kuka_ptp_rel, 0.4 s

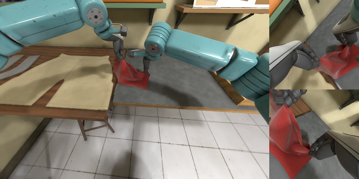R joints 114 15 -82 84 56 -84 69, 678 -27 61, 1 0 -100, 100 0 1, 0, tips 16 40 124, 21 54 125, 4 52 124. L joints 127 30 -87 90 73 -77 54, 674 110 136, 2 0 -100, -99 14 -2, 0, tips 16 -40 124, 21 -54 125, 5 -53 124. Torso joints 85. Base. Head 4 46. Camera 260 6 352, 69 5 -72, 7 -100 0

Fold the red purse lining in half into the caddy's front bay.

R: PTP_REL {A1 2.55, A2 2.70, A3 0.31, A4 2.11, A5 2.16, A6 -0.95, A7 -0.39}
L: PTP_REL {A1 1.05, A2 -1.45, A3 0.21, A4 -1.08, A5 0.07, A6 -1.86, A7 1.94}
